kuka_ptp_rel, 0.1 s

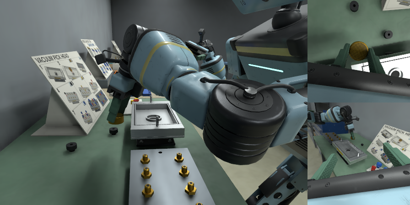R joints 17 40 67 135 -54 78 -47, 316 -371 265, 63 77 -7, 73 -56 39, 110. L joints 109 16 -64 89 -117 96 42, 601 34 116, 35 -14 -93, -38 -93 0, 42. Torso joints 376. Base. Camera 541 596 309, -8 -96 -28, -100 8 0

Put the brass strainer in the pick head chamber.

L: PTP_REL {A1 0.21, A2 -1.33, A3 -0.25, A4 2.20, A5 0.52, A6 0.98, A7 1.09}
L: GRIP(32.0)
